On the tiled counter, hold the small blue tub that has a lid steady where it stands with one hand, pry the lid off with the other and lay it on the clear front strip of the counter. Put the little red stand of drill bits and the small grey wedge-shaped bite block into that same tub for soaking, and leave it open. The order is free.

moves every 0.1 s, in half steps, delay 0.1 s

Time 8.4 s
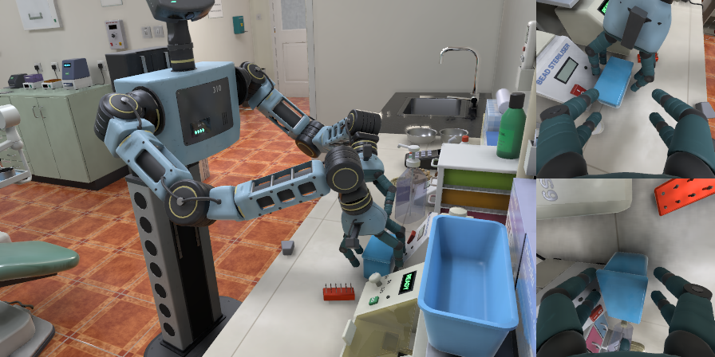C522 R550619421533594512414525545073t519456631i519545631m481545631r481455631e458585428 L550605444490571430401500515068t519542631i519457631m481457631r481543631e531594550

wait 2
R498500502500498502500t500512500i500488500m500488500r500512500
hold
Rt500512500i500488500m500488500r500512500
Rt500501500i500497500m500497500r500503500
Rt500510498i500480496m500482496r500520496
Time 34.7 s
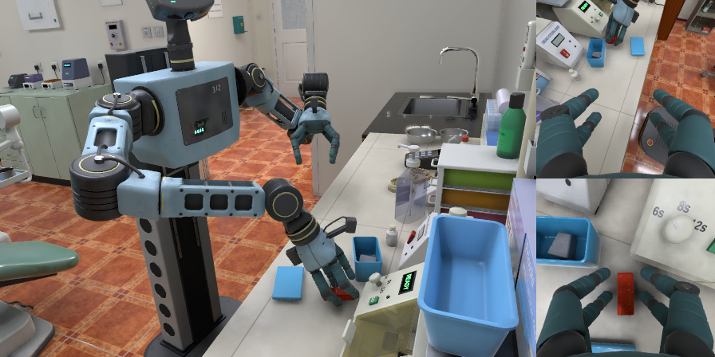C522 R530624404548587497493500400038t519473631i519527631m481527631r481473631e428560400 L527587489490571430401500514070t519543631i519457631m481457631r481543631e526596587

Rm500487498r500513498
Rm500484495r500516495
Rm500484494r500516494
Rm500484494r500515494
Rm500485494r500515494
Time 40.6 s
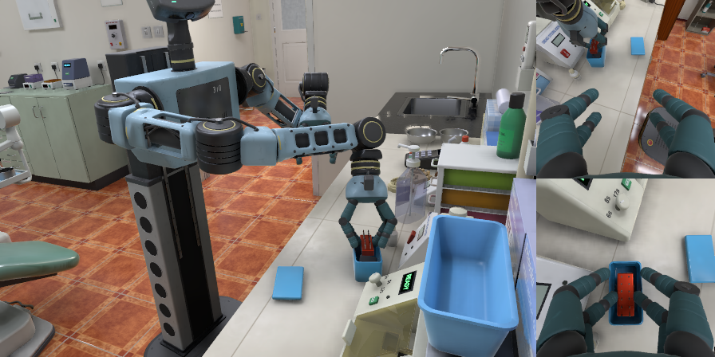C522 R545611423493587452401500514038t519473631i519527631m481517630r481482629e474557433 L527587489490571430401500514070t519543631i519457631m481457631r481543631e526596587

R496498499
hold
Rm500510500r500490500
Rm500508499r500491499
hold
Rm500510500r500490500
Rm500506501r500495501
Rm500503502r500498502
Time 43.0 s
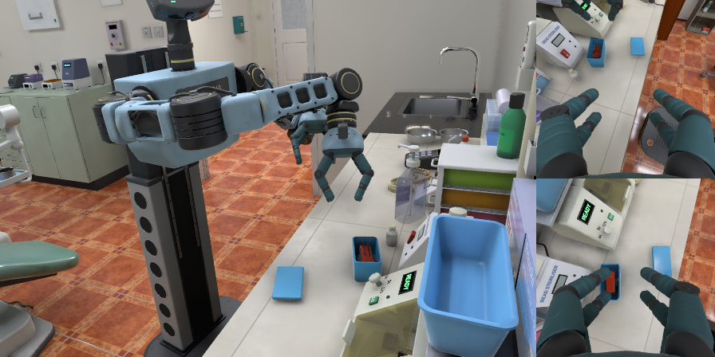C522 R534586429494587451401501514038t519473631i519527631m481529631r481471631e468542423 L527587489490570430401500514070t519543631i519457631m481457631r481543631e526596587

hold
hold
hold
hold
hold
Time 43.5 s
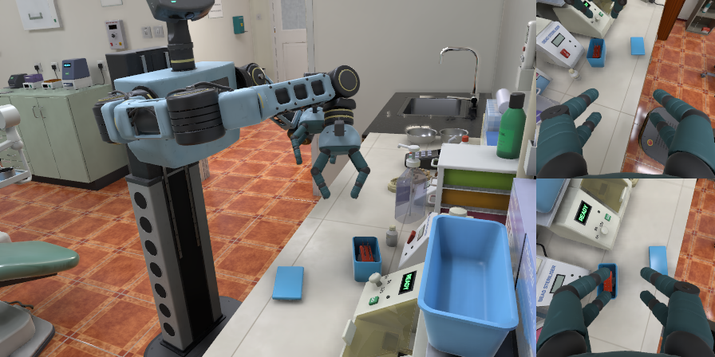C522 R533585429493587452401500514038t519473631i519527631m481529631r481471631e467539423 L527587489490571430401500514070t519543631i519457631m481457631r481543631e526596587

hold
hold
hold
hold
hold
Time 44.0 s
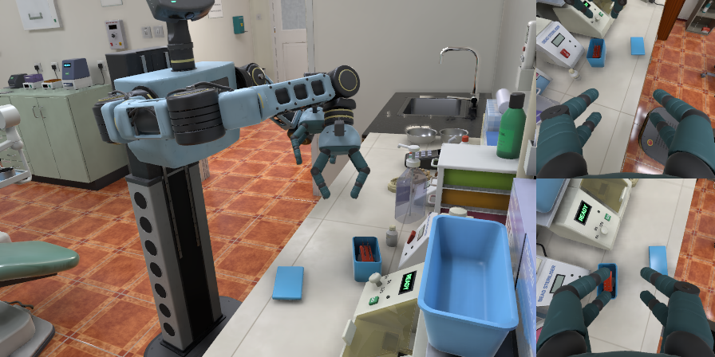C522 R533585429493587452401500514038t519473631i519527631m481529631r481471631e467539423 L527587489490571430401500514070t519543631i519457631m481457631r481543631e526596587

done
